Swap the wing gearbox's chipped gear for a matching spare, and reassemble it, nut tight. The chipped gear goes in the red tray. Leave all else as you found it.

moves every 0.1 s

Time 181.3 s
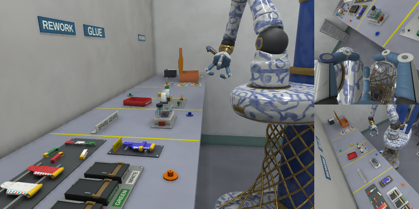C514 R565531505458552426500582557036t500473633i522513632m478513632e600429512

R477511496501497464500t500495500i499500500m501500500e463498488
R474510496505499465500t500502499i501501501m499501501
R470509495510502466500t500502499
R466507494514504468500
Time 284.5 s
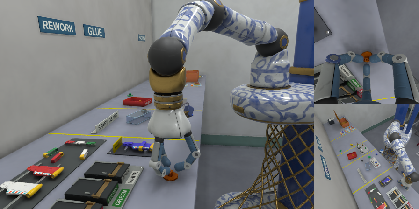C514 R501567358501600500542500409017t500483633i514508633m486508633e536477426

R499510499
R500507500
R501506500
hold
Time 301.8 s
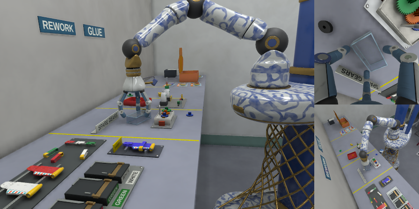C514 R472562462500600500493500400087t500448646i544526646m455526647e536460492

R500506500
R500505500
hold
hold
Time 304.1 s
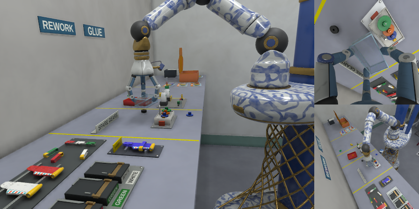C514 R483545459499600500509500400066t500460645i538522645m466518645e546447492

R541489489500483499500e523479506
R537501490500484499500
R529510491500487499500m509499498
R517516495500492499500
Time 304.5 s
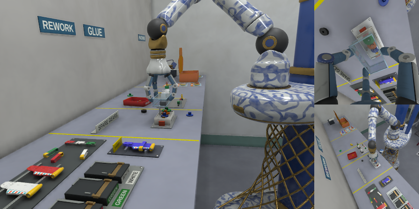C514 R498547455499600500530501405065t500461644i538522645m466516645e553440494

R507518498
R502513499
R501506500i487491497m509500498
hold
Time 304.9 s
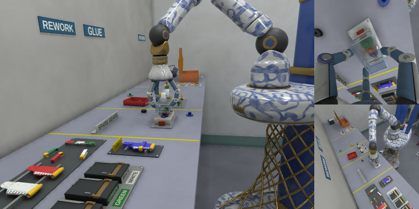C514 R499551455500600500531500405065t500461644i538522645m467517645e551441494

hold
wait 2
R500500500m509501499
hold
hold
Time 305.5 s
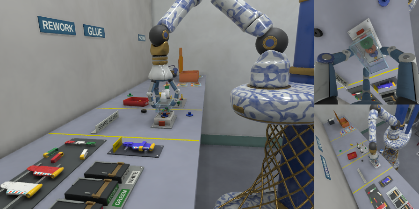C514 R499552455500600500531500405065t500461644i539522645m467518645e551442494

R499503500
R499506500
R499508500
R500508500
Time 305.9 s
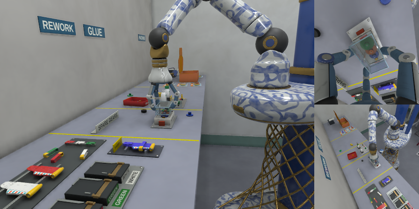C514 R498554455500600500531500405065t500461644i539522645m467518645e550443494

R500508500
R500507500
R500505500
R501503500
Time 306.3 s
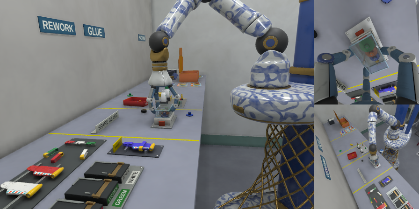C514 R498557455500600500530500405065t500461644i539522645m467518645e549444493

R500502500m510501498
R500501500
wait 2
R500501500t500503500i493495499m505501499
R500502500500500500500t500500501i500500501m500500501
R501501500t500499501i501500501m499501501
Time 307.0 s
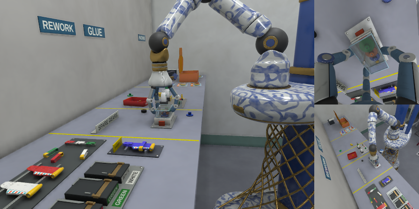C514 R498557455500600500530500405066t500460645i540522645m467518645e548445494

R501500500t500498502i501501502m498501502
Rt500498501i501501501m498502501
R500499500t500497501i502501501m498502501
Rt500490500i505503500m492507500
R500498500t500490500i504503500m490508500
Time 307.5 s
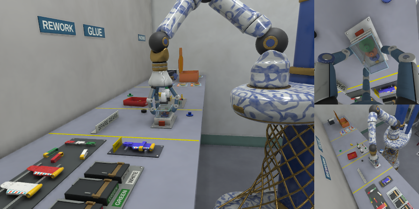C514 R498557455500600500530500405074t500456647i543524647m463520647e548444493

R500494500m492506500
R500490500
R499486501
R498483504500498500500
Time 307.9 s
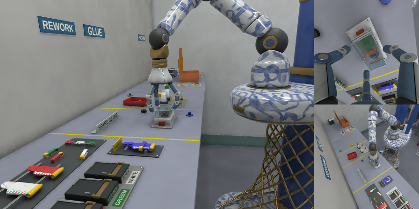C514 R498553455500600500531500405087t500448646i545526647m455525647e550442494

R493485514500492500500
R487489524500485500500e504507519
R481495534500479500500e501514526
R478499541500475500500
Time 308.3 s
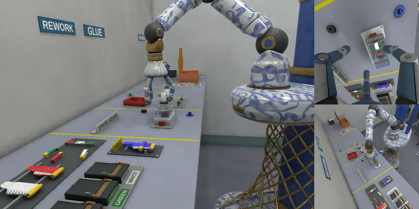C514 R493548464500600500549500413088t500448646i545526647m455525647e552445501

R477504544500473500500
R477509545501472500500
R478515542501474501500
R480521536501477501500
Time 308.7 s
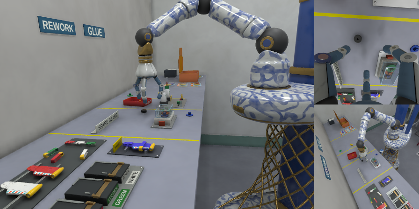C514 R483552483500600499580499440088t500448646i545526647m455525647e550455511

R486524525501484501500
R492524515501490500500
R497517506
R499508501500499501500
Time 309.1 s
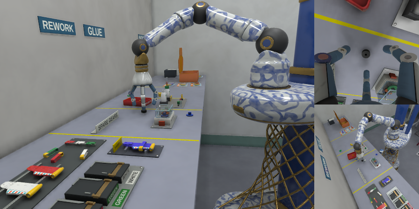C514 R479561491501600500589499454088t500448646i545526647m455525647e547463515

R500503500
R500501500
hold
hold
hold
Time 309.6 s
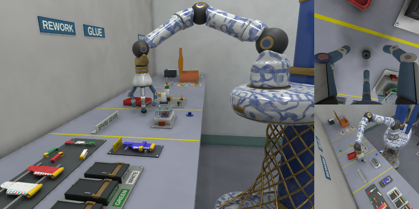C514 R478562490500600500589500454088t500448646i545526647m455525647e547464515

R500502500t500506500i495497500m505497500
R500503500t500512496i490495497m510495496
R500504500t500512494i490494495m510494494
R500504500t500511491i490494491m510494490
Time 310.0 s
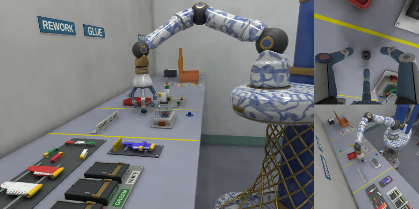C514 R478563490500600500589500454068t500459643i537522644m464521644e547464515

R500504500t500512489i489494488m511494489e499504502
R499503500t500511492i490494491m510494492e499504502
R499504500i491495494m509495495e499504501
R500504500i497498498m502499498
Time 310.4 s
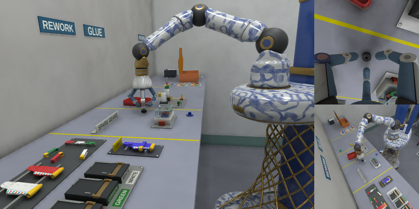C514 R478565491500600500589500454042t500471633i525515633m475514633e546466515

R500504500t500502500i496498500m503498500
R500504500t500503500i498499500m502499500
R499505500t500494503i496498499m504498499
R499506500t500502500i499499500m501500500
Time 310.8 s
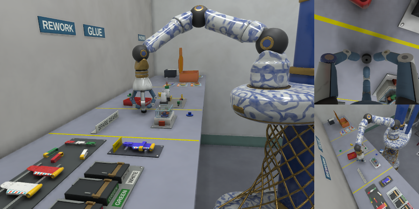C514 R478567491500600500589500454036t500473634i522513633m478512633e545467515

R500507499t500502499
R500506499
R500506500
R501506500
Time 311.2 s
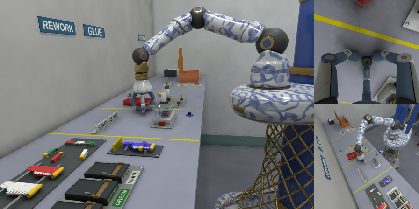C514 R478570490500600500589500454034t500475633i522512633m478513633e545469515

hold
hold
hold
Rt500505500i495498500m504497500
hold
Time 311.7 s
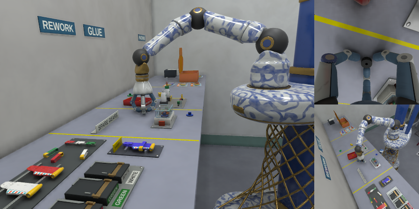C514 R478571490500600500589500454034t500475633i522512633m478513633e544469515

Ri495498500m504497500
Rt500503500i495497500m505497500
Rt500503500m505498500
Rt500501500i500499500m501500500
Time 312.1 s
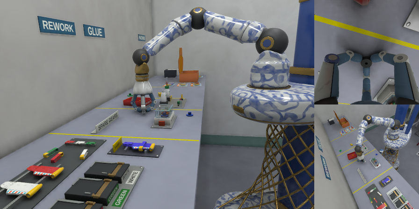C514 R478571490500600500589500454023t500480633i516509633m483509633e544469515

Rt500503497i493496495m507496495
Rt500508494i487493490m513492490
Rt500512491i482490485m517490485
Ri484491488m516491488
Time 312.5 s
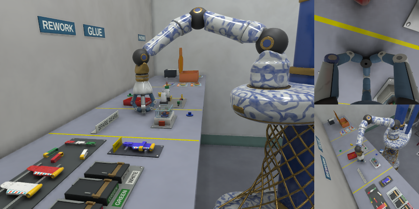C514 R478571490500600500589500454019t500481632i514508631m485509631e544469515

Rt500511493
Ri485492490m515491490
hold
Rm514490490
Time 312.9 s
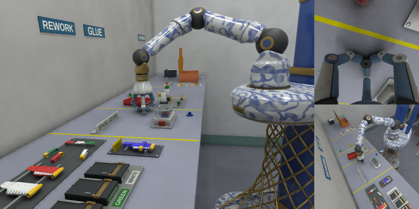C514 R478571490500600500589500454019t500481631i515508631m485509631e544469515

hold
R500497500
R500491500
R501481497500498500500
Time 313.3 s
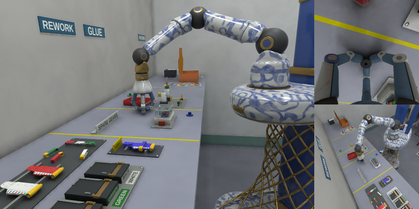C514 R478569490500600500589500454019t500481631i515508631m485508631e545468515

R504469492500495500500
R508463483500489500500
R514464473500482500500e511478496
R519470464500476500500e509481495
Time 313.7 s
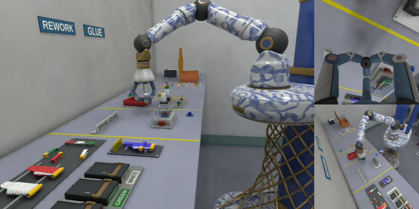C514 R481557485499600500594501465019t500481631i515508631m485508631e549459514

R522478458500472499500e506485493
R523486455500470499500e501490492
R523494454500470500500e498494492
R521501460500473500500
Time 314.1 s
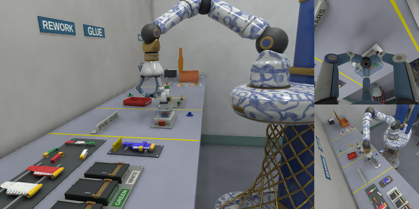C514 R492549465499600501599501513019t500481631i515508631m485508631e551453510

R516506469499479499500
R510508480499487499500
R505508491499494500500
R502506498
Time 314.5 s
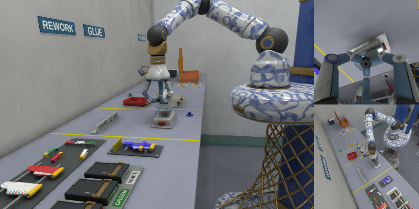C514 R497552455500600500594500534019t500481631i515508631m485508631e548454508

hold
hold
hold
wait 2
R500502499
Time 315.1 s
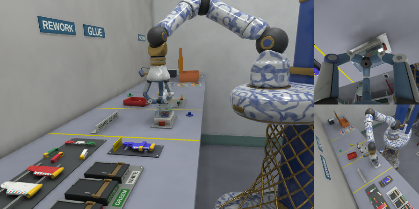C514 R497552455500600500594501534019t500481631i515508631m485508631e548455508

R500504499
R500505500
R500505501
hold
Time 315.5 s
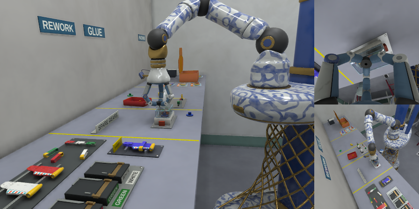C514 R497554455500600499594501534019t500482631i515508631m485508631e547456508

R500501500
hold
hold
R500501500501501500500
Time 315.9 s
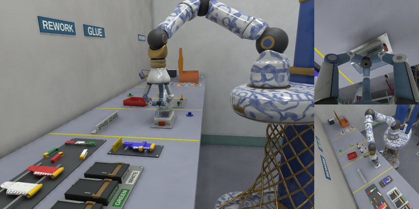C514 R497554455500600500594501534019t500482631i515508631m485508631e547456508

R500502500501504499500
R500503500500514499500
R500503500500526500500
R500501499500539500500
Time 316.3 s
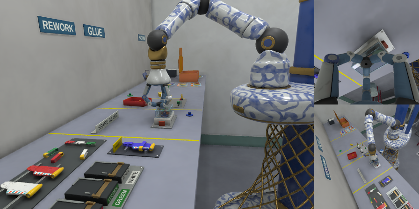C514 R497556455500600500600500506019t500482631i515508631m485508631e547454506

R500501499500550500500i484493490m514490489e502489488
R499500499500555500500
R499500500500555500500
R499500500500555500500
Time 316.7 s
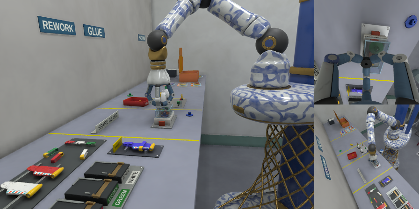C514 R497556455500600500573500432019t500482631i515508631m485508631e548449500

R499500500500556500500
R499500500499556500500e502489484
R500500500500555500500
R500500500500555500500
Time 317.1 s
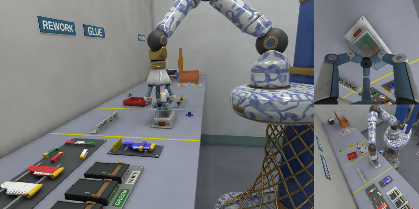C514 R497556455500600500499500400019t500482631i514508631m485508631e549443492

R500500500500556500500
R500500500500556500500e502493484
R500500500500555500500
R500500500499554500500
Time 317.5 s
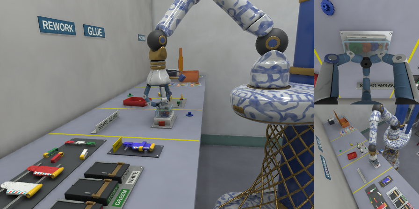C514 R497556455500600500425500434019t500482631i514508631m485508631e550440484

R500500500499555500500
R500500500500556500500
R501500500500556500500
R501500500500555500500
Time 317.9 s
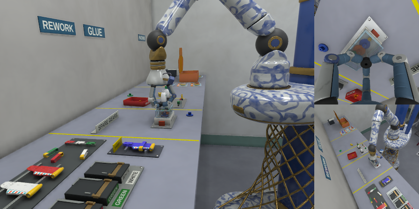C514 R496556455500600500401500512019t500482631i514508631m484508631e551437476

R501500500500555500500e501496485
R501500500500555500500
R501500500500555500500
R501500499500555500500
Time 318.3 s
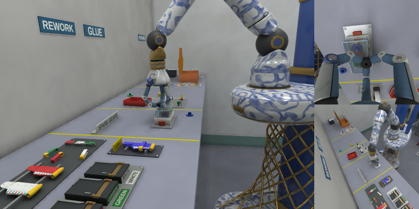C514 R496556455500600500441500581019t500482631i514509631m484508631e551436469

R501500499500556501500
R501500499500556501500
R501500499500555500500e502500486
R501500499500555500500
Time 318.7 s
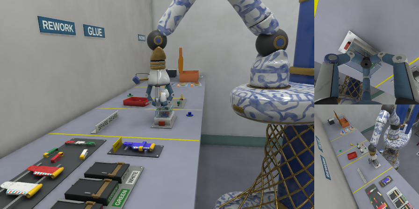C514 R497556455500600500521500598019t500482631i514509631m484508631e552435462

R501500499500555500500
R500500498500555500500
R500500498500553500500
R500499498500543500500
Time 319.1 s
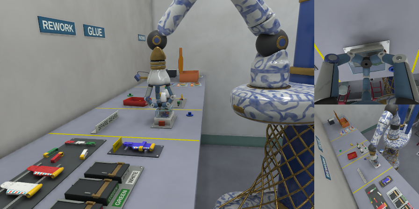C514 R497556455500600500585500553019t500482631i514509632m485508631e553435455

R500499498500531500500e501500492
R500500499501517500500i485491488
hold
R499500498500500500500
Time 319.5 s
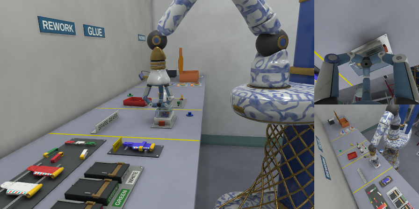C514 R497556455500600500594500533019t500482631i514508632m485508631e553436452

hold
Rt500508496i488493492m511492492
R500499499t500503499i495498498m504497498
R500498499500497500500t500499500i500500501m500500501
R499498499500495500500t500499500i501500500m499500500
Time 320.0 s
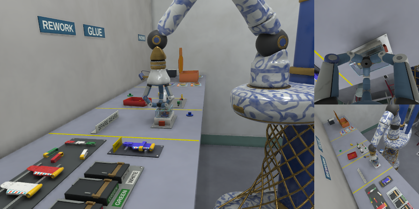C514 R497556455500600500594500534021t500481632i516509633m484509632e554435453

R499499499500490500500t500498499i501501499m499500499
R500499499500473500500t500498499i501501499m498500499
R500499499501456500500t500495500i504502499m496502499
R500499500501448499500t500496501i505502499m495503500
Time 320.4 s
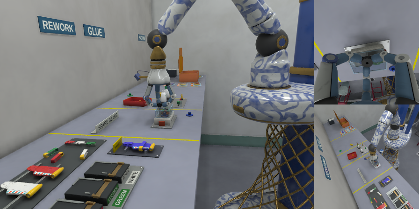C514 R497555455500600500581500559025t500479631i518511633m482509632e554435455

R500499500500446499500m497503500
R500500501500446499500m498502501
R501500501500447500500i501500501e498500519
R501500500500447500500
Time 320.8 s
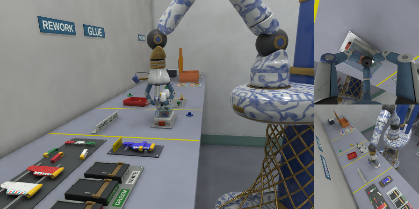C514 R497555455500600501513499599034t500475632i522513632m479513632e553435462

R500500500500447499500
R500500500500446499500
R500500500500447500500
R500500500500447500500
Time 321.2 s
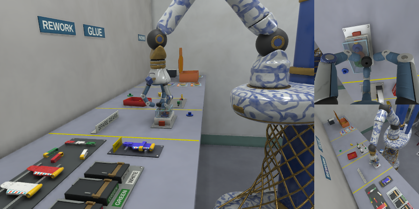C514 R497555455500600500430500572034t500475632i522513633m478513632e552435469

R500500500500447499500e497504519
R500500500500447499500
R500500501500447500500
R500500500500447500500
